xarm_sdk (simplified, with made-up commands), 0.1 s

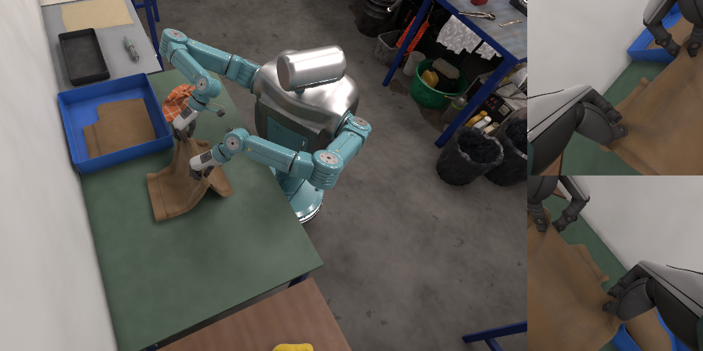R 480 -268 964, 9 -5 -99, 95 -30 10, 3, tips 16 31 125, 22 48 125, 7 50 126. L 569 -114 964, 9 -5 -99, -76 64 -10, 3, tips 16 -32 125, 21 -49 125, 8 -49 126. Base. Camera 1008 355 1977, -48 -25 -84, -57 82 8
right.set_servo_cartesian([479.7, -268.5, 963.7, 174.1, 1.0, 72.1])
right.set_gripper_position(26)
right.move_thumb(15.9, 31.3, 124.7)
right.move_index(21.8, 48.3, 125.1)
right.move_middle(6.9, 50.1, 125.5)
left.set_servo_cartesian([568.8, -113.7, 963.9, -174.3, 0.9, -130.0])
left.set_gripper_position(24)
left.move_thumb(15.9, -31.6, 124.6)
left.move_index(21.3, -49.3, 125.3)
left.move_middle(8.3, -49.4, 125.6)
base.move(0.0, 0.0, 0.0)

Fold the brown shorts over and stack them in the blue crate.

right.set_servo_cartesian([479.1, -269.3, 987.7, 173.3, 1.6, 72.0])
right.set_gripper_position(0)
right.move_thumb(18.8, 66.4, 109.7)
right.move_index(17.7, 25.9, 112.9)
right.move_middle(5.2, 39.1, 119.6)
left.set_servo_cartesian([568.5, -113.0, 988.0, -173.2, 1.2, -129.9])
left.set_gripper_position(0)
left.move_thumb(18.7, -66.3, 109.3)
left.move_index(18.2, -27.1, 113.3)
left.move_middle(4.6, -38.0, 119.5)
base.move(0.1, 0.2, 0.0)
